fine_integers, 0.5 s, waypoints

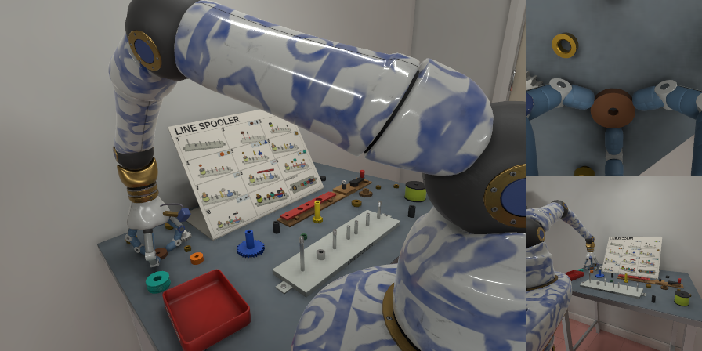R 620 -101 799, 1 0 -100, 36 93 1, 38, tips 0 -28 132, 23 13 131, -23 13 132. Base. Camera 131 288 1185, 43 -83 -35, -90 -43 -8
61978,-10072,79903,5680,30830,76,3848,0,-2850,13218,2330,1319,13147,-2302,1303,13163,0,0,0

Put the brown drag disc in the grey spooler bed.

62220,-10268,79544,5585,30876,-46,5028,0,-3292,13338,2920,1721,13314,-2880,1669,13333,28,-1,2
